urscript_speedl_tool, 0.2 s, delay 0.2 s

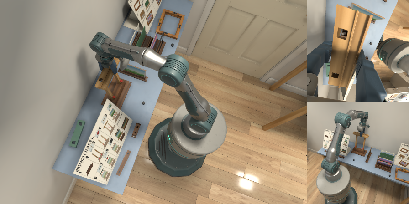R -111 1224 612, 21 98 -7, 92 -22 -33, 63. Base. Camera 1525, 8 94 33, 100 -9 0

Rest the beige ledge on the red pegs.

speedl(in_tool([-0.002, -0.001, 0.023, 0.00, 0.00, 0.00]), a=5)
rq_move(106)
set_base([0.000, 0.000, 0.00])
